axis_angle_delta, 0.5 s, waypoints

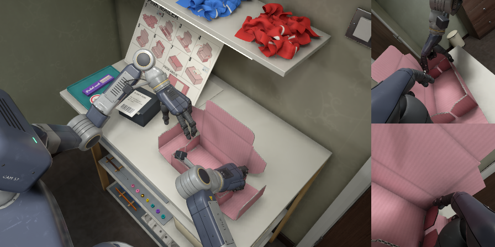R 514 -140 62, 19 -3 -98, 97 -15 19, 96, tips 16 -12 122, 23 106 124, 7 107 125, -10 40 66, -22 39 60. L 524 84 127, 1 -27 -96, -2 96 -27, 96, tips 15 10 123, 24 -102 125, 6 -104 125, -10 -40 66, -22 -39 60. Base. Camera 47 -382 925, 48 44 -76, 71 -70 4

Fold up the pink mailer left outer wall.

right position: -0.3 0.0 -1.3; rotation: 0.15 0.99 0.01 3.6; gripper: 8.9; thumb: -0.1 0.4 0.1; middle: 0.0 -1.5 0.3; ring: 0.0 0.0 0.0; little: 0.0 0.0 0.0
left position: 0.3 3.7 -0.7; rotation: -1.00 0.00 0.00 21.0; gripper: 7.0; thumb: 0.0 -1.8 0.2; index: -0.1 1.5 0.0; middle: 0.0 1.5 0.0; ring: 0.0 0.0 0.0; little: 0.0 -0.1 -0.1
base: 0.0 0.0 0.0
